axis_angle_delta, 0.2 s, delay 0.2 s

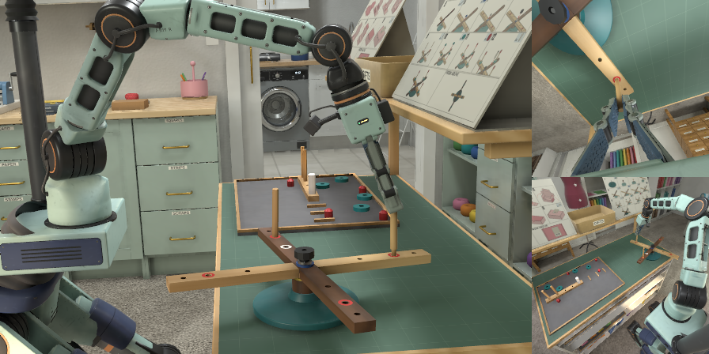R 622 -298 916, 34 -4 -94, 12 99 0, 10. Base. Camera 336 -1324 1204, 7 97 -22, 100 -8 -4

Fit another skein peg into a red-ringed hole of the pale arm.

position: 0.3 0.1 -0.8; rotation: -0.05 1.00 0.03 1.6; gripper: 0.0
base: 0.0 0.0 0.0
